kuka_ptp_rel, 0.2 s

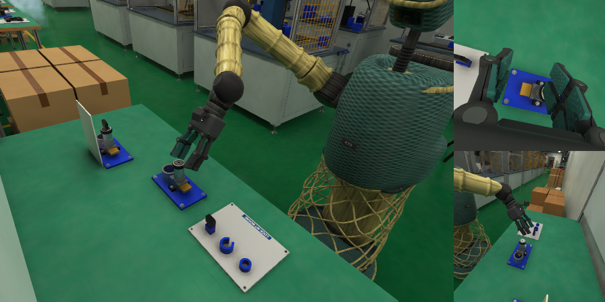R joints 131 37 53 109 -99 -52 -113, 835 -124 162, 61 7 -79, 13 -99 0, 56. Torso joints 508. Camera 1108 431 616, -49 -66 -57, -83 56 7

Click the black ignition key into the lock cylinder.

PTP_REL {A1 -1.14, A2 -3.98, A3 0.93, A4 -0.52, A5 -1.86, A6 0.01, A7 4.78}
